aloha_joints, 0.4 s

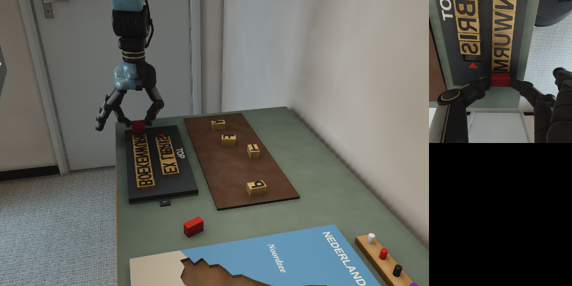R joints -41 53 11 110 -20 21 -105, 436 464 59, -4 0 -100, -99 14 4, 34, tips 0 -30 176, 30 106 170, 0 28 178, -30 106 171. Torso joints 635. Camera 285 -516 536, 32 81 -50, 93 -37 1
[-0.724, 0.920, 0.188, 1.917, -0.348, 0.358, -1.835, 0.23, 0.000, -0.030, 0.176, 0.030, 0.106, 0.170, 0.000, 0.028, 0.178, -0.030, 0.106, 0.171, 0.635]

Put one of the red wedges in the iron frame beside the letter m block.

[-0.737, 0.950, 0.176, 1.896, -0.350, 0.368, -1.822, 0.13, 0.000, -0.026, 0.175, 0.030, 0.106, 0.170, 0.000, 0.023, 0.177, -0.030, 0.106, 0.171, 0.635]
